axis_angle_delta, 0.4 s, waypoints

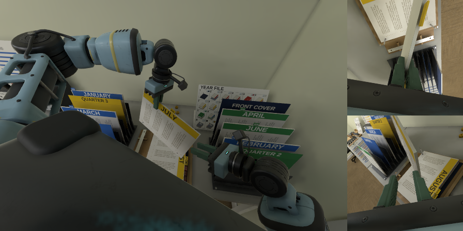R 345 82 282, 15 90 -40, 93 -27 -26, 30. L 413 300 342, -13 16 -98, -98 11 15, 5. Base. Head 30 45. Camera 103 40 681, 61 35 -71, 50 -87 0

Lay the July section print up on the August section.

right position: 3.9 4.0 3.1; rotation: -0.81 -0.23 0.53 11.5
left position: 1.7 2.0 0.9; rotation: 0.39 0.01 -0.92 6.9; gripper: 0.0
base: 0.0 0.0 0.0
